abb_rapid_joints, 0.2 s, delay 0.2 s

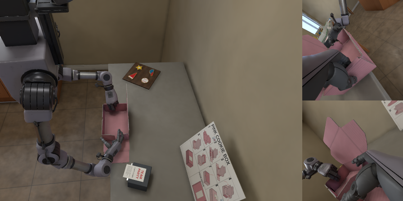R joints -13 7 55 -64 75 118, 288 -103 75, -15 98 -14, 97 17 15, 96, tips 15 -12 123, 26 105 125, 5 107 126, -11 40 66, -27 38 60. L joints -11 11 92 -131 74 71, 332 145 43, 25 1 -97, 10 99 4, 7, tips 14 -42 123, 22 -64 124, 5 -64 124, -12 -45 58, -28 -40 51. Torso joints 579. Base. Camera 266 -819 1252, 22 61 -76, 97 -24 8
T_ROB_R: MoveAbsJ [-13.1,7.1,54.5,-63.7,74.9,118.0], vmax, fine, tool0;
T_ROB_R: g_MoveTo 96.0;
T_ROB_R: Set_thumb [15.4,-12.2,123.0];
T_ROB_R: Set_index [25.8,104.5,124.8];
T_ROB_R: Set_middle [5.0,107.2,125.7];
T_ROB_R: Set_ring [-11.3,40.1,66.2];
T_ROB_R: Set_little [-27.1,37.7,59.8];
T_ROB_L: MoveAbsJ [-11.4,11.2,91.6,-131.2,73.9,70.6], vmax, fine, tool0;
T_ROB_L: g_MoveTo 6.8;
T_ROB_L: Set_thumb [14.2,-42.0,122.7];
T_ROB_L: Set_index [22.0,-63.8,123.8];
T_ROB_L: Set_middle [5.0,-63.7,123.9];
T_ROB_L: Set_ring [-11.9,-44.7,57.5];
T_ROB_L: Set_little [-27.8,-40.3,51.1];
Set_torso [578.6];
Set_base [0.0,0.0,0.0];

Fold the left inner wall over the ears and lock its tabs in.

T_ROB_R: MoveAbsJ [-13.1,7.1,54.5,-63.8,74.8,118.4], vmax, fine, tool0;
T_ROB_R: Set_thumb [15.2,-12.2,123.1];
T_ROB_R: Set_index [26.3,105.4,124.7];
T_ROB_R: Set_middle [5.0,104.2,125.6];
T_ROB_R: Set_ring [-11.3,40.1,67.0];
T_ROB_R: Set_little [-27.1,37.7,60.1];
T_ROB_L: MoveAbsJ [-7.1,12.3,84.8,-124.4,79.7,71.7], vmax, fine, tool0;
T_ROB_L: g_MoveTo 0.6;
T_ROB_L: Set_thumb [18.2,-69.7,107.9];
T_ROB_L: Set_index [22.0,-59.6,121.9];
T_ROB_L: Set_middle [5.0,-57.5,120.8];
T_ROB_L: Set_ring [-11.9,-43.3,56.5];
T_ROB_L: Set_little [-27.6,-40.4,51.1];
Set_base [0.2,0.0,0.0];
